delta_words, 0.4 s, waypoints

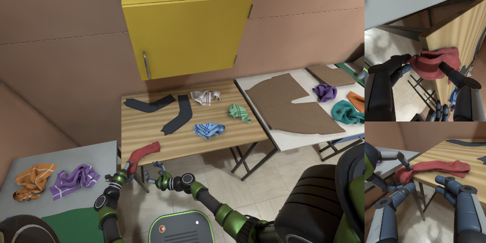R -172 863 292, -70 29 65, 68 0 73, 39, tips 0 -29 146, 12 28 147, -12 28 147. L -298 906 301, 14 74 66, 16 -67 72, 55, tips 0 36 145, 12 -36 146, -12 -36 147. Base. Head -9 54. Camera 1678, 0 81 58, 100 0 0

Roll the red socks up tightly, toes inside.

R right 0 open 1t500500500i500500500m500500500 L right 2 down 2 away 8 tipaway 10 tipright 2 close 17t500490499i500508499m500508499 B500500500 E500500
